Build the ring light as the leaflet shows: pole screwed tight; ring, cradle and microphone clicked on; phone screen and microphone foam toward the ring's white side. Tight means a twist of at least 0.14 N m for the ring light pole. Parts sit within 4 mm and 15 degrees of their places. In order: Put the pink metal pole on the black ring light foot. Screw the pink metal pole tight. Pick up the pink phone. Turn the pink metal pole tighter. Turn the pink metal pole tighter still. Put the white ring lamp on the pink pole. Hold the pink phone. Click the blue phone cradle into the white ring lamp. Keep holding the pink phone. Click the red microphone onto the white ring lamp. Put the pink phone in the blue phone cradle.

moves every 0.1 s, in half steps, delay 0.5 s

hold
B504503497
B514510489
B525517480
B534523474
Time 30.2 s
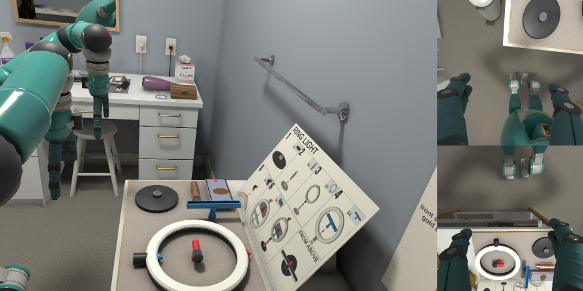C527 R427599397500600500476500597126t500425646i512574647m488574647e439553324 L425599465499600500524500403126t500575645i512426647m488426647e384554525

B536524473
B531521476
B520514483
B508506493
hold
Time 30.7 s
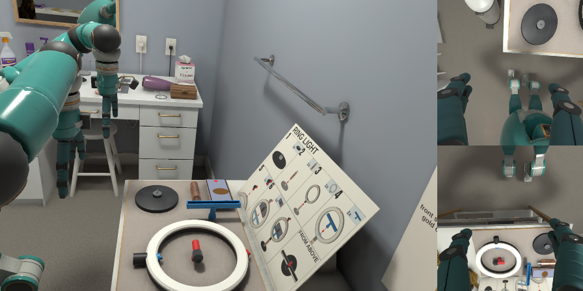C527 R435599401500600500481500598126t500425646i512574647m488574647e443553327 L436599469500600501519501402126t500575645i512426647m488426647e398554531

hold
hold
hold
hold
hold
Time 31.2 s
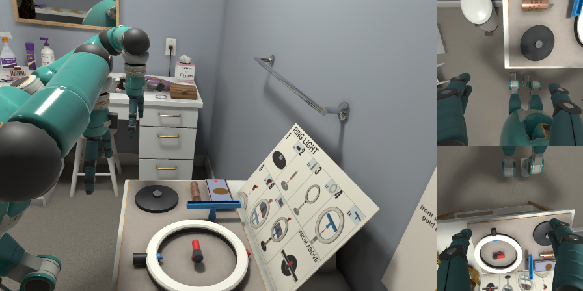C527 R442599404500600500486500599126t500425646i512574647m488574647e447553330 L447599472499600500514500401126t500575645i512426647m488426647e413554536

R500498500e506506503 L500498500e504506501
R500488500e526528511 L500486500e526528502
R500472500e539538521 L499472499e541542501
R500464500e537532525 L500464500e544540495
R500466500e530524526 L500466500e539534491
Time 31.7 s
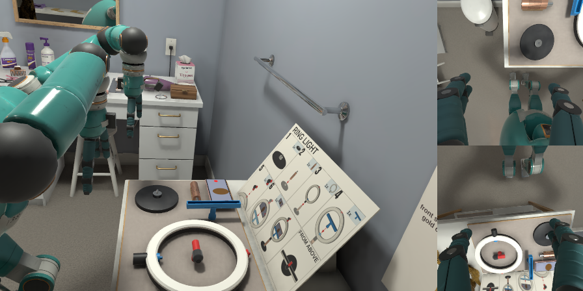C527 R442599404500600500486500599126t500425646i512574647m488574647e446553330 L447599472500600500514500401126t500575645i512426647m488426647e412554536

R500478500e525526526 L500478500e535536487
R501494501e519528521 L501494501e524532490
Re509516511
R500500500
hold
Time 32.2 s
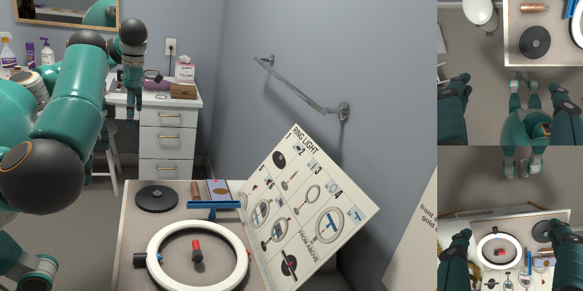C527 R442591404500600501486499599126t500425646i512574647m488574647e454561335 L447591472500600500514500401126t500575645i512426647m488426647e421562535

hold
hold
R501500501
R501500504501496499500
R502502510504494496500
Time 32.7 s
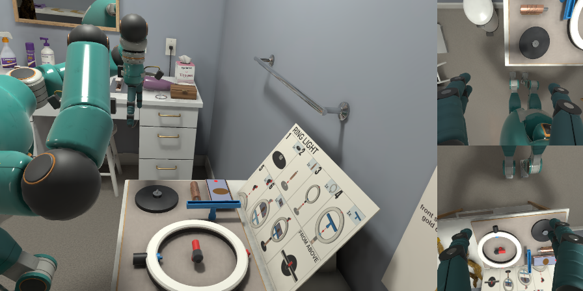C527 R442591404500600500486499599126t500425646i512574647m488574647e457564337 L447591472500600501514501401126t500575645i512426647m488426647e425567534

R502504513507490496500e497496494
R505504515507488496500e494488494
R506504520508484494500e493484496
R507504524511480491500e493486493
R510504527513478490500e491484494
R512504531513474487500e493486490
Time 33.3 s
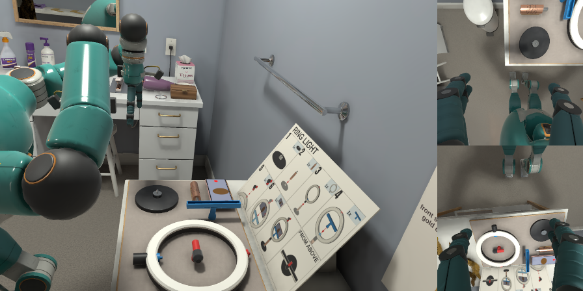C527 R442591406501600502482498598126t500425646i512574647m488574647e456564337 L447591472500600501514501401126t500575645i512426647m488426647e425567534

R512504534515470484500e491486492
R515502537515466481500e488480489
R518498536515462479500e487480487
R516498538515458476500e487482487
R518496539516456471500e484480488
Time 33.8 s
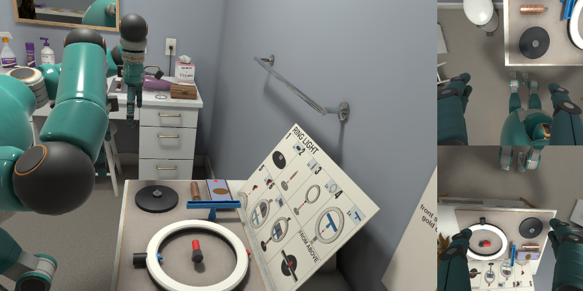C527 R445592412508599513465491593126t500425646i512574647m488574647e455560336 L447591472500600501514501401126t500575645i512426647m488426647e425567534

R518492539515454467500e483478483
R516490541513450463500e483478483
R515486539512446459500e481478482
R512484539512444456500e480480481
R508480538510442452500e480482478
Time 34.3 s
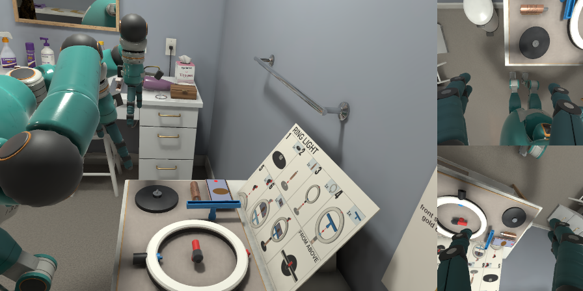C527 R449592423519593531432490573126t500425646i512574647m488574647e451555332 L447591472500600501514501401126t500575645i512426647m488426647e425567534

R503476534509438448500e478484479
R498474531507438443500e477482478
R491474530509438439500e476482476
R484472529507436435500e476484476
R478470526509434431500e476488476
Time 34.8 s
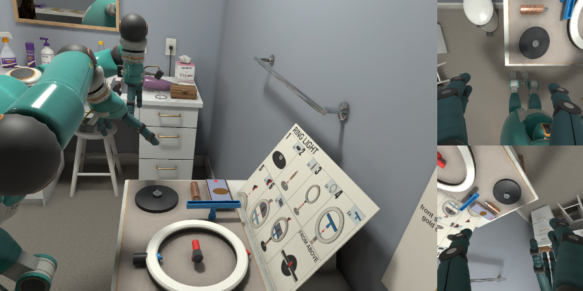C527 R454589435530578555406515531126t500425646i512574647m488574647e446549328 L447591472500600501514501401126t500575645i512426647m488426647e425567534

R472470523511436428500e477490478
R471472522517438430500e481494482
R476484522519446443500e493502490
R483500520519456460500e506508500
R489516517514464477500e514512505
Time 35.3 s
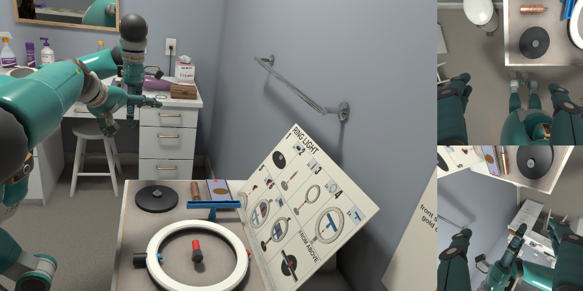C527 R451581444529555578427566481126t500425646i512574647m488574647e440544322 L447591472500600501514501401126t500575645i512426647m488426647e425567534

R489534512510466487500e520516508
R486548503504464490500
R480560492497462492500
R474566483494462489500e517516511
R471568478491458483500e519522510
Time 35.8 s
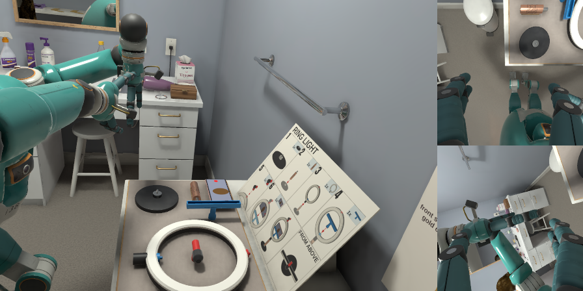C527 R444576450507530595484594471126t500425646i512574647m488574647e439545320 L447591472500600501514501401126t500575645i512426647m488426647e424566534

R471564472491454475500e516514512
R477552469494448461500e512504514
R484538468498442448500e510500515 L500500500
R495528468500438439500e509498517
R508520466502434432500e507494518
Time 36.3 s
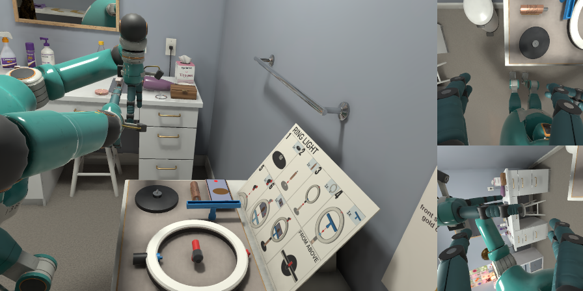C527 R439589448480530593502595469126t500425646i512574647m488574647e443548323 L447591472500600501514501401126t500575645i512426647m488426647e424566534

R522516463502432429500
R533514460500434431500
R546512458496440438500
R554510458492444442500e505494515
R560508458488448446500e506496514
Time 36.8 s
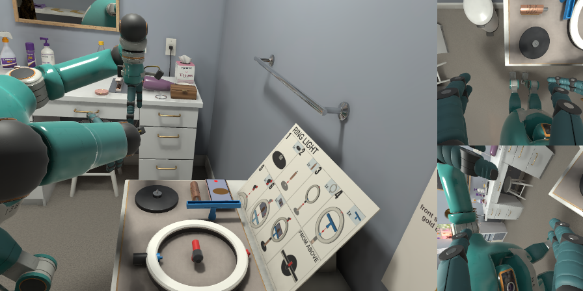C527 R434603438452551571559579483126t500425646i512574647m488574647e446550327 L447591472500600501514501401126t500575645i512426647m488426647e425567534

R564502459486454451500e503492514
R567496459484460456500e502492513
R563492461482466461500e503496511
R560488464482470466500e503496511
R555486467483474472500e502494510
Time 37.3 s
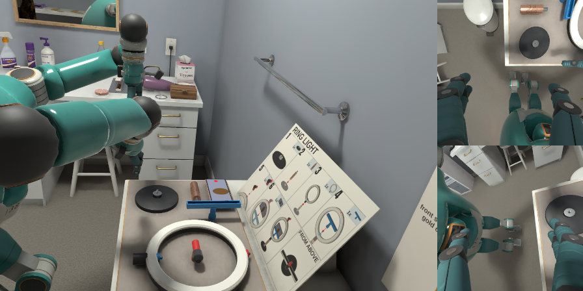C527 R446608426458581541590532528126t500425646i512574647m488574647e448548332 L447591472500600501514501401126t500575645i512426647m488426647e425567534

R549484469483478475500e502494510
R543482472485482478500e500494508
R536484477487488482500e502498507
R529486481488490486500
R522490485491492489500
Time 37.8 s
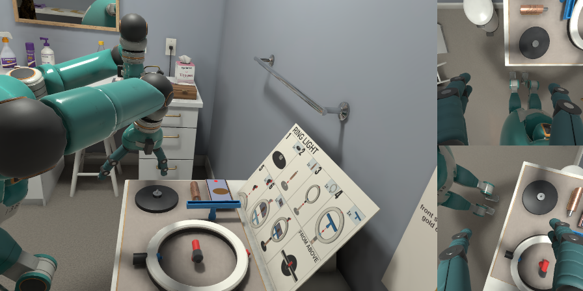C527 R464606414481597517582506557126t500425646i512574647m488574647e448547335 L447591472500600501514501401126t500575645i512426647m488426647e425567534

R515492490493494493500
R508494494496498496500
R504498499
hold
hold
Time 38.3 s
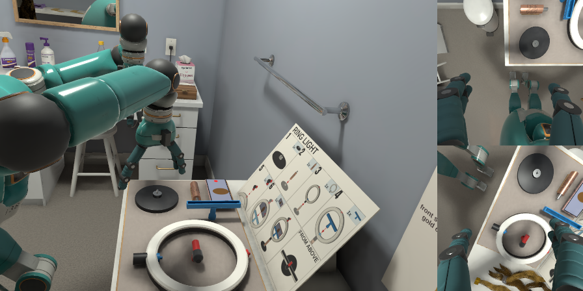C527 R475602408497600503574500567126t500425646i512574647m488574647e448546336 L447591472500600501514501401126t500575645i512426647m488426647e425567534

R500500500500494500500t500503500i500497500m500497500 L504504499500506500500t500497500i500503500m500503500
R500500500500488500500t500512500i500489500m500489500 L511510497500514500500t500488500i500512500m500512500e499498501
R500500500500482500500i500488500m500488500 L518518495500522500500t500488500i500512500m500512500e497492500
R500500500500478500500t500510500i500489500m500489500 L525522494501528499500t500489500i500511500m500511500e500492497
R500500500500478500500t500507499i500490499m500490499 L530526492503532497500t500493500i500511500m500511500e504498496
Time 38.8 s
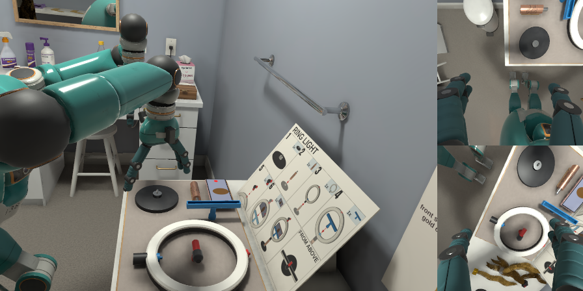C527 R476601406500600500573500569126t500425646i512574647m488574647e448545337 L447591472500600501514501401126t500575645i512426647m488426647e425567534

R500500500500480500500t500506500i500489500m500489500 L534530491501534499500t500494500i500511500m500511500e504498496
R500500500500482500500t500506500i500489500m500489500 L537534491501534499500t500495500i500511500m500511500e504498496
R500500500500486500500t500506500i500488500m500488500 L539536491501536499500t500494500i500511500m500511500e508500491
Rt500507500i500489500m500489500 L542536491500536497500t500493500i500511500m500511500e510502490
Rt500508500i500489500m500489500 L546540489501536496500t500492500i500511500m500511500e515512487
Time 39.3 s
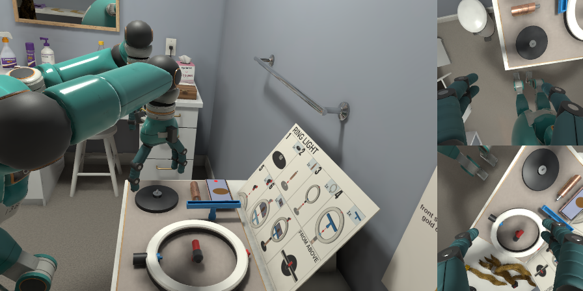C527 R476601406500600500560500580104t500439646i512559647m488559647e449546336 L452596471500600502492502400103t500561646i512441647m488441647e425566533

Rt500509500i500495500m500495500 L548544488503534497500t500491500i500511500m500511500e522518480
Rt500509500i500495500m500495500 L549548486501534499500t500491500i500505500m500505500
Rt500509500i500496500m500496500 L552550489501534499500t500491500i500505500m500505500
Rt500509500 L555550489501536496500t500492500
Rt500503499i500494499m500494499 L555550486501536496500t500496500
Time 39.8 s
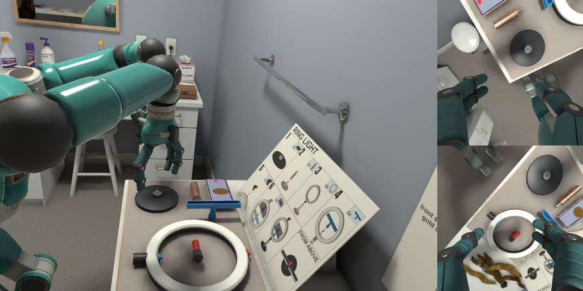C527 R476601406500600500552500585078t500448646i512543647m488543647e449546336 L464606468502600502459503409077t500552646i512457647m488457647e428566530

Rt500516497i500485497m500485497 L554550488501536499500t500491498i500509498m500509498
Rt500504500i500497500m500497500 L551548488501534499500t500497500i500501500m500501500
Rt500500501i500503501m500503501 L548544488503534497500t500489498i500507499m500507499
L544542489503536497500t500500501i500497501m500497501
Rt500496500 L542538491500536497500t500501500i500497500m500497500
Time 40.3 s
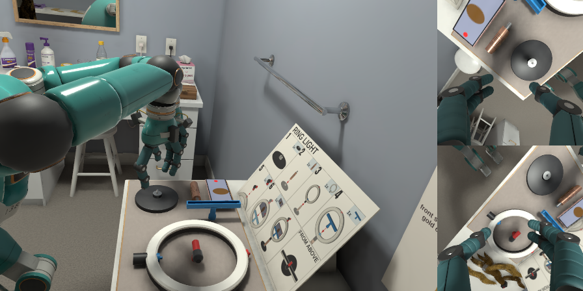C527 R476601406500600500552500585059t500460646i512537647m488537647e449546336 L478620465505600503431505427058t500540646i512465647m488465647e434574524

L535532492500534497500
L531528494503534497500
Ri500501500m500501500 L524522495503530497500
L517516497501524499500
L511510497500518500500
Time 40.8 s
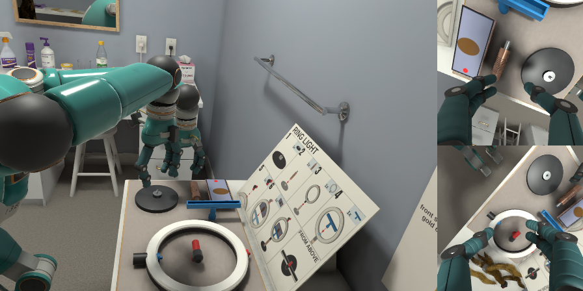C527 R476601406500600500552500585056t500463646i512535647m488535647e449546336 L491632462506600503411507454049t500534645i512468647m488468647e439581517

L507506498500512500500
hold
hold
hold
hold
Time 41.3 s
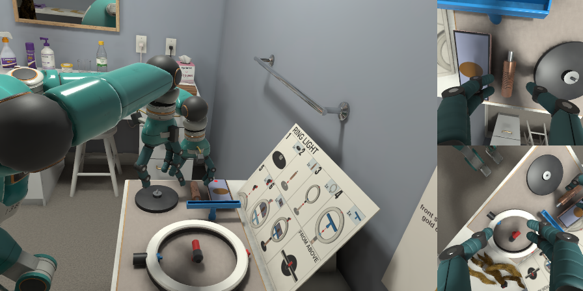C527 R476601406500600500552500585057t500462645i512536647m488536647e449546336 L497637461508600502403508478054t500536645i512465646m488465646e441584513

hold
L501512499499502499500t500492500i500508500m500508500
L501524496t500496500i500503500m500503500
L503528497t500482496i500513498m500513498
L503526497t500495500i500505500m500505500
L501522499t500496500
L500516500t500499500i500502500m500502500
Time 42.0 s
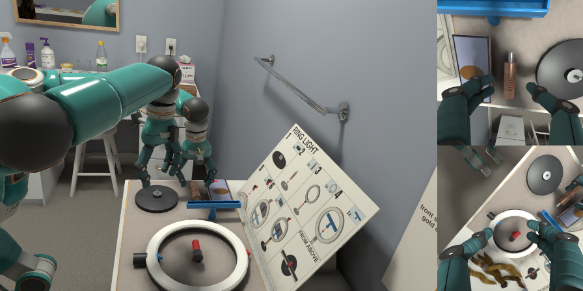C527 R476601406500600500552500585057t500462645i512536647m488536647e449546336 L498638460508600502402508481053t500536645i512465646m488465646e441584513

L501512501t500482494i500514496m500514496
Lt500500501i500502500m500502500
L500502500t500492499i500507499m500507499
Lt500509503i500496502m500496502
L500502500t500506502i500496502m500496502
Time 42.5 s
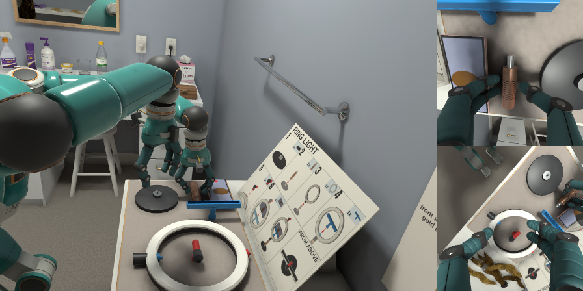C527 R476601406500600500552500585057t500462645i512536647m488536647e449546336 L498644460509600501402509481034t500525645i512474646m488474646e441587513

Lt500508502i500495502m500495502
Lt500503501i500498501m500498501
hold
Lt500494499i500507499m500507499
hold
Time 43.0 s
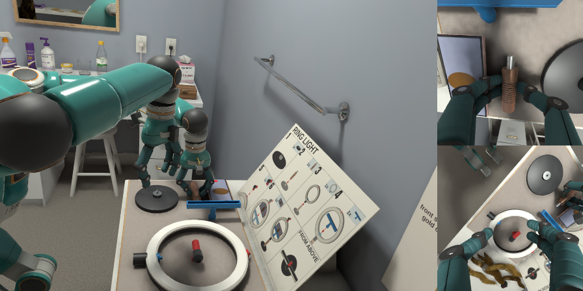C527 R476601406500600500552500585057t500462645i512536647m488536647e449546336 L498645460509600501402509481024t500520645i512479646m488479646e441588513

Lt500494499
Lt500499500i500501500m500501500
Lt500490496i500509497m500509497
Lt500476489i500520492m500520492
L500500500t500465479i500530485m500530485
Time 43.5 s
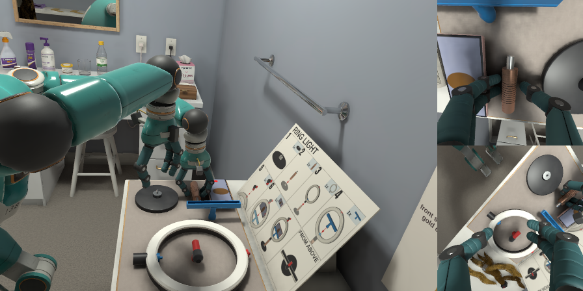C527 R476601406500600500552500585057t500462645i512536647m488536647e449546336 L498646460509600501402509481026t500522645i512479647m488479647e442588513

Lt500467481i500527487m500528487
Li500527487
Li500527488
hold
hold
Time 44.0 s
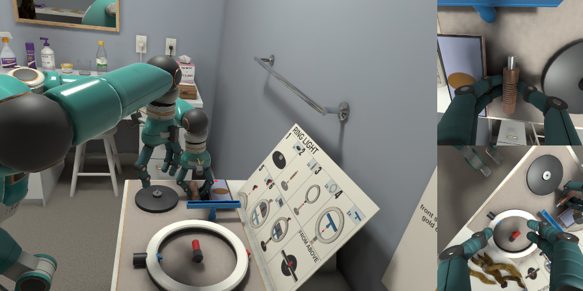C527 R476601406500600500552500585057t500462645i512536647m488536647e449546336 L499646460509600501402509481018t500518644i512482646m488482646e442588512

L500486500
L497472500499500499500
L487464496491498497500t500469482i500526488m500526488
L476464491482498496500
L469466489473498493500
L466472492467496491500
L467478493464496491500
L470482493464498491500
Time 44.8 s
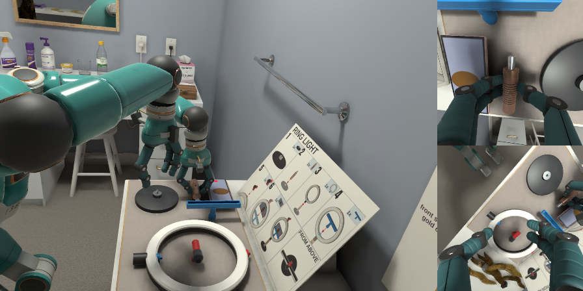C527 R476601406500600500552500585057t500462645i512536647m488536647e449546336 L498642460509600500402509481018t500517644i512483646m488483646e441586514

L473486496466498492500
L474488498466498492500
L477488498466496489500e450516549
L477488498464496491500e448514548
L479488499464498491500e448518542
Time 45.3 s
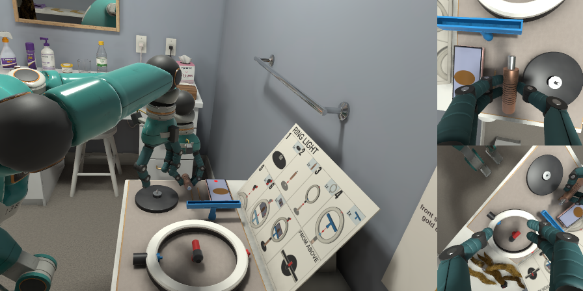C527 R476601406500600500552500585057t500462645i512536647m488536647e449546336 L490634456517595473404510475018t500517644i512483646m488483646e431589530

L480490498467498491500e450520538
L483484497466498489500e451516533
L483486497464498491500
L484482499466498489500
R500500500 L484482499466498489500
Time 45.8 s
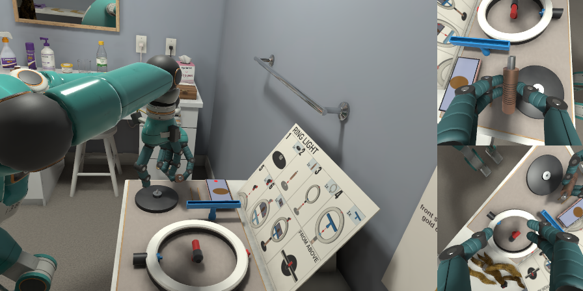C527 R476601406500600500552500585057t500462645i512536647m488536647e449546336 L483631455526579445405510469018t500517644i512483646m488483646e417594543

L483484497466496489500
L484488496466496489500
L484494496466496489500
L483500497464496491500
L482506499464496491500
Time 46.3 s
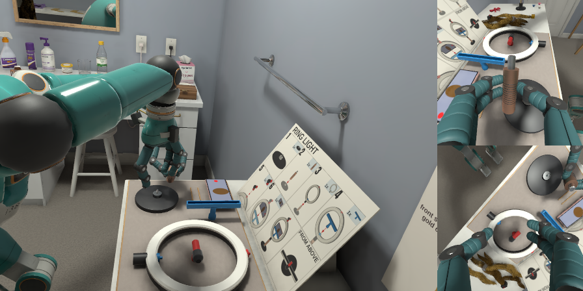C527 R476601406500600500552500585057t500462645i512536647m488536647e449546336 L479626454534555424407508464018t500517644i512483646m488483646e404599551

L482512502467496491500
L482518502472496492500
L486518500477496492500
L489514500483498495500
L493512502487498496500
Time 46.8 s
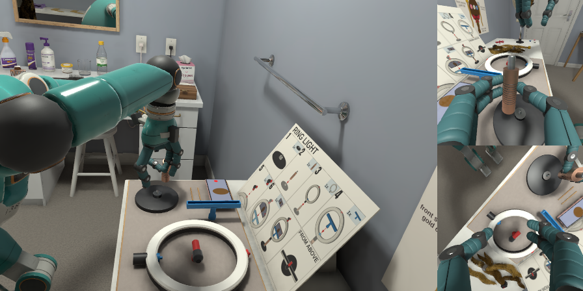C527 R476601406500600500552500585057t500462645i512536647m488536647e449546336 L474623452541524412409504459018t500517644i512483646m488483646e393615552

L497506500
hold
hold
hold
hold
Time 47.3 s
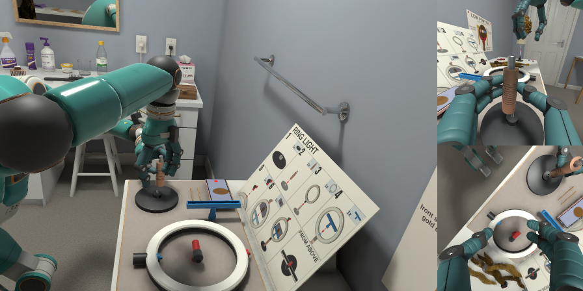C527 R476601406500600500552500585057t500462645i512536647m488536647e449546336 L470626453545501411411500455018t500517644i512483646m488483646e382636545

L499502499
L497504494
L494504492499500501500e497516489
L494504492e496520487
L497508494e497516489
L500510497499502499500
L500510500
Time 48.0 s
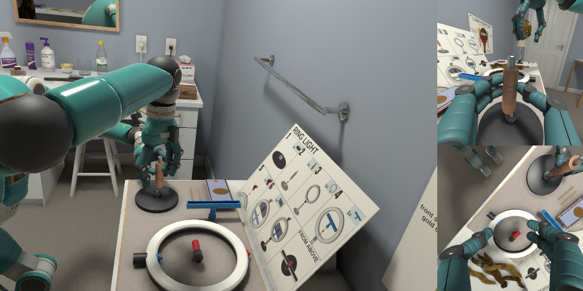C527 R476601406500600500552500585057t500462645i512536647m488536647e449546336 L470627452545500411411500455018t500517644i512483646m488483646e381636545

L500510500500500500500
L501510501
L500510500
L500508500
L500506500
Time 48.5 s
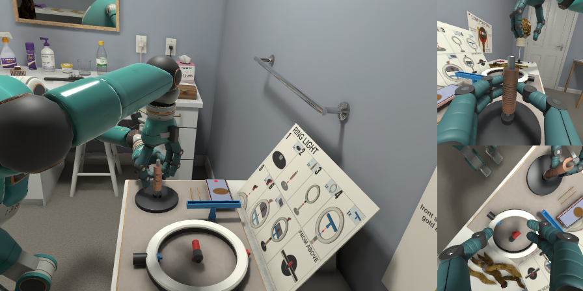C527 R476601406500600500552500585057t500462645i512536647m488536647e449547336 L469629451544498410410500456018t500517644i512483646m488483646e380641541

hold
hold
R497502517 Lt500484493i500514495m500514495
R495502537500498500500 Lt500501500i500501500m500501500
R491504558 L497502503t500502500i500499500m500499500
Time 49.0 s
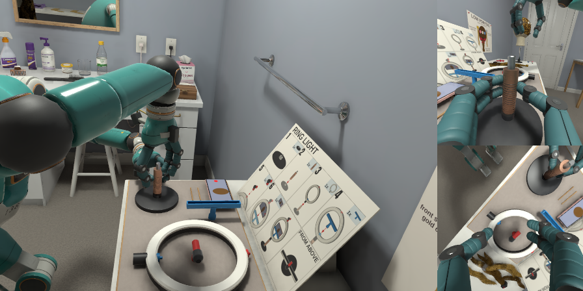C527 R476601406500600500552500585057t500462645i512536647m488536647e449547336 L469632451545499411411500455018t500517644i512483646m488483646e379643541

R489506575500498500500 L494502506t500502500i500497500m500497500
R487510588500496500500 L492502511t500503500i500497500m500497500
R485512596e514496586 L490500519t500508501i500492500m500492500e482508496
R485514599501496499500e509498589 L488498527t500512501i500488500m500488500e473514493
R486518595501494499500e506506586 L484500534501500501500t500511501e469506501
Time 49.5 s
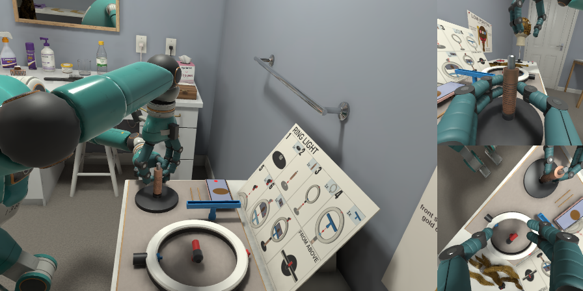C527 R475601414500600500551500586057t500462645i512536647m488536647e451546342 L469632451545499411411500455022t500520644i512481646m488481646e379643541

R489524581500494500500e504512576 L485492550507500504500e472478523
R490524562500494500500 L491482564513500507500t500504500m500497500e482448544
R494526541501494499500 L505470566523500511500
R498524520501496499500 L519462558530502515500t500501500i500499500
R500514506 L526460545530500515500
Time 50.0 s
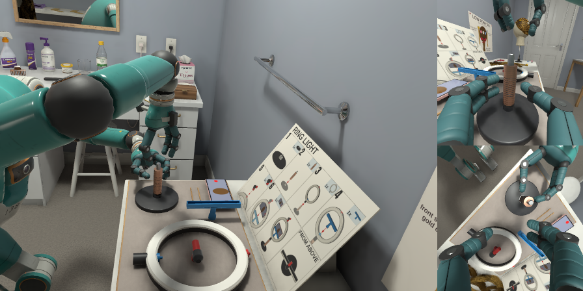C527 R472605439500600500548500588057t500462645i512536647m488536647e455547366 L466632457545499410410499455043t500530645i512470646m488470646e373644541

L526466533526500514500
R500500500 L522474524521500510500
L516482518516500507500
L509490508
L503496503501500501500
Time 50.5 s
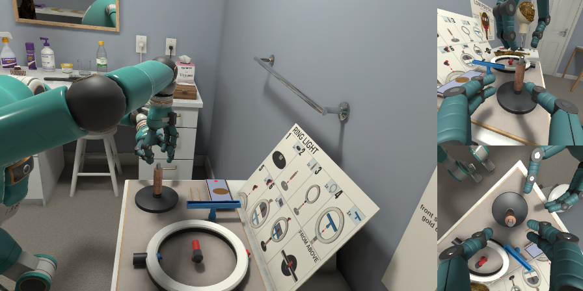C527 R470611449500600500544500590057t500462645i512536647m488536647e455550375 L468626472543521412410499456049t500534645i512467646m488468646e374627552

hold
hold
R499522499t500504500i500496500m500496500
R496542499501500501500t500512500i500488500m500488500
R496552499i500488500m500488500
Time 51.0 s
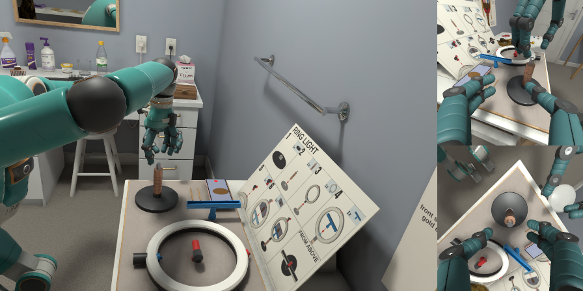C527 R470611449500600500544500590057t500462645i512536647m488536647e455550375 L472621477541536416410499456049t500534645i512467646m488468646e381611557

R499550499t500512500i500487500m500487500
R499544499t500512500i500487500m500487500
R500532500t500511500i500489500m500489500
R500520500t500510497i500492497m500492497
R500510500t500521490i500483492m500483492
R499506499499508501500t500529482i500476487m500475487
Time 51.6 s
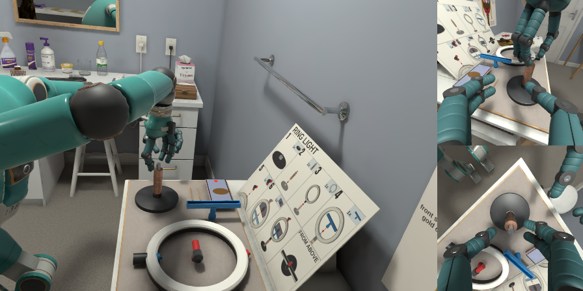C527 R470620449500600500544500590038t500472645i512526647m488526647e458555375 L472621477541536416410499456049t500534645i512467646m488468646e381611557

R499504499499518501500t500530482i500475488m500474488e496490504
R500502500499532501500t500531480i500474487m500473487
R500502500500550500500t500531480
R500502500500570500500i500473487
R500502500500586503500m500473487
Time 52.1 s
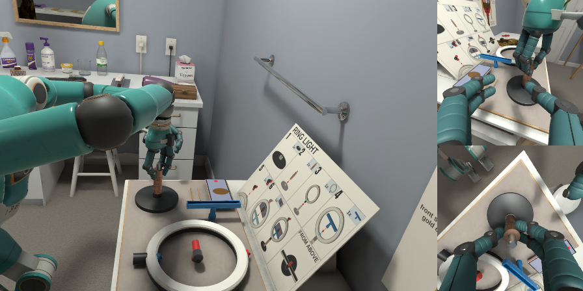C527 R470626449500600501545500589015t500484644i512515645m488516645e458558375 L472621477541536416410499456049t500534645i512467646m488468646e381611557

R500500500500598503500e490478507
R500500500500606503500
R500502500500608503500
R500502500500610503500e487476510
R500502500500608503500
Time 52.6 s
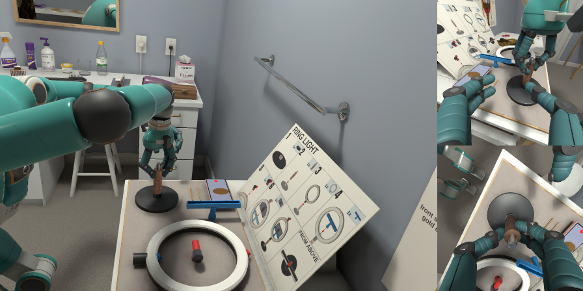C527 R469626449500600501580500560014t500485643i512515645m488516645e457554376 L472621477541536416410499456049t500534645i512467646m488468646e381611557

R501502499499608504500
R500500497499608504500e485476513
R500502497500608503500
R499502499500608503500 L500500500
R497502497500610503500e480474514
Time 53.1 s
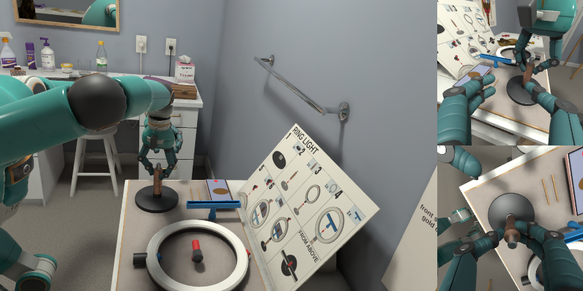C527 R469626449501600501594500465014t500485643i512515645m488516645e454548378 L472621477541536416410499456049t500534645i512467646m488468646e381611557

R499502496500608503500e485480510
R497502497500608503500e492490506
R497502497500608503500e499498499
R497502497501608501500e499498499
R497502497501608501500e500498497
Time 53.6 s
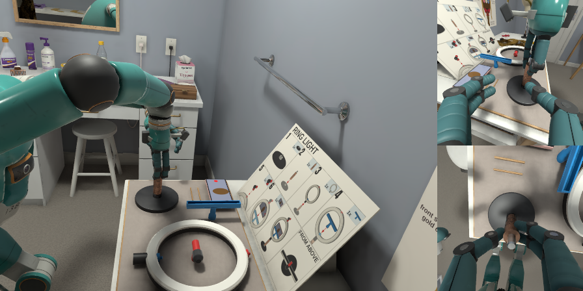C527 R470626450501600500519500402014t500484643i512515645m488515645e449541382 L472621477541536416410499456049t500534645i512467646m488468646e381611557

R496502496500608503500t500533480i500475488e503502494
R496502499500608503500e500500497
R496502499500608503500e499498499
R496502499501608501500e500498497
R496502499501608501500e501500496
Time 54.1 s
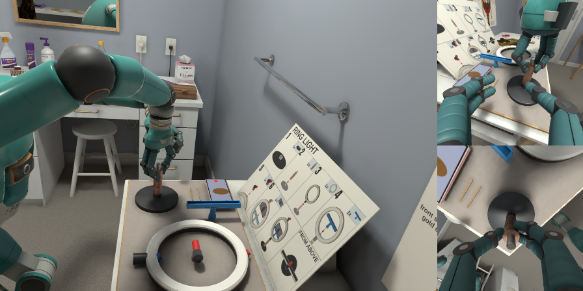C527 R470626449501600499426500432014t500484643i512514645m488514645e448540383 L472621477541536416410499456049t500534645i512467646m488468646e381611557

R496502499500608503500e500500497
R496502499500610503500e500500500
R494502500499608501500e496496501
R494502500499600501500
R496502501501562501500
